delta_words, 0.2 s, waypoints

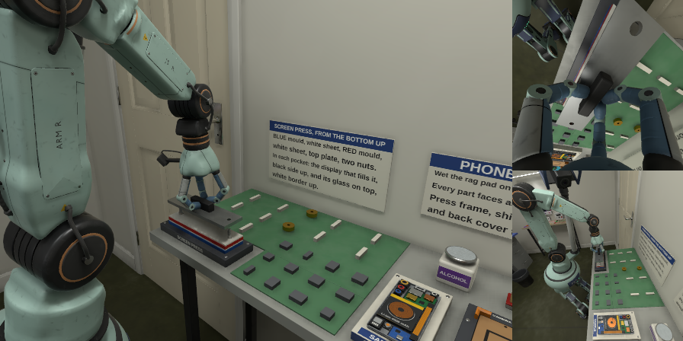R -125 341 722, 6 100 5, 66 -8 74, 15, tips 0 -20 132, 9 9 129, -9 9 129. Base. Camera 422, 0 33 94, 100 0 0

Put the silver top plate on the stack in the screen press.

R down 4 away 1 tipnear 1 tipleft 1 close 15t500510494i497494497m503494497
